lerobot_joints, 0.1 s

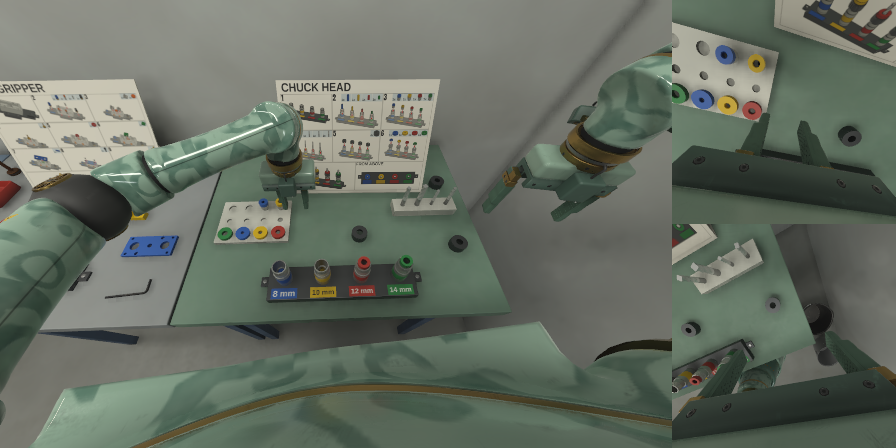R joints 112 88 -101 131 -125 115 -158, 322 -377 216, 0 -1 -100, -28 -96 1, 110. L joints 75 17 -79 87 109 -115 102, 479 48 103, 0 0 -100, -7 -100 0, 40. Torso joints 379. Base. Camera 122 -9 542, 54 -7 -84, -12 -99 0
{"right_j1.pos": 111.8, "right_j2.pos": 87.6, "right_j3.pos": -101.3, "right_j4.pos": 131.3, "right_j5.pos": -124.8, "right_j6.pos": 115.1, "right_j7.pos": -158.1, "right_grip.pos": 100, "left_j1.pos": 75.4, "left_j2.pos": 16.6, "left_j3.pos": -78.7, "left_j4.pos": 86.6, "left_j5.pos": 109.3, "left_j6.pos": -115.4, "left_j7.pos": 101.6, "left_grip.pos": 36, "t1.pos": 378.5, "forward.pos": 0.0, "left.pos": 0.0, "turn_left.pos": 0.0}

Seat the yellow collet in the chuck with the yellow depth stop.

{"right_j1.pos": 111.7, "right_j2.pos": 87.6, "right_j3.pos": -101.4, "right_j4.pos": 131.3, "right_j5.pos": -124.9, "right_j6.pos": 115.1, "right_j7.pos": -158.1, "right_grip.pos": 100, "left_j1.pos": 73.3, "left_j2.pos": 17.5, "left_j3.pos": -75.5, "left_j4.pos": 78.5, "left_j5.pos": 105.2, "left_j6.pos": -113.5, "left_j7.pos": 91.5, "left_grip.pos": 36, "t1.pos": 378.7, "forward.pos": 0.0, "left.pos": 0.1, "turn_left.pos": 0.0}
